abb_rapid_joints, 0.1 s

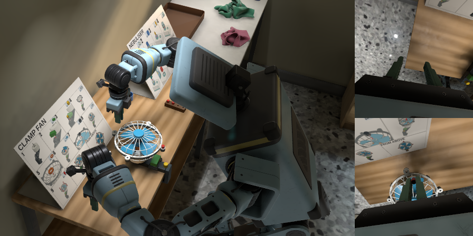R joints 136 15 -89 77 101 -97 73, 564 -50 184, 0 -1 -100, -17 -98 1, 11. L joints 129 55 -84 100 -85 100 36, 530 311 152, 1 0 -100, -17 -99 0, 53. Torso joints 305. Base. Camera 229 1087 1303, 7 -73 -68, -98 -17 8
T_ROB_R: MoveAbsJ [136.5,14.5,-89.4,77.1,101.3,-97.1,73.3], vmax, fine, tool0;
T_ROB_R: g_MoveTo 11.3;
T_ROB_L: MoveAbsJ [129.3,54.6,-83.7,99.6,-85.1,99.9,35.7], vmax, fine, tool0;
T_ROB_L: g_MoveTo 53.0;
Set_torso [304.5];
Set_base [0.0,0.0,0.0];

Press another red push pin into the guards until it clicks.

T_ROB_R: MoveAbsJ [134.9,11.0,-89.8,72.7,99.6,-95.9,72.0], vmax, fine, tool0;
T_ROB_R: g_MoveTo 0.2;
T_ROB_L: MoveAbsJ [129.3,54.5,-83.6,99.6,-85.1,99.9,35.8], vmax, fine, tool0;
Set_base [0.0,-0.1,0.0];
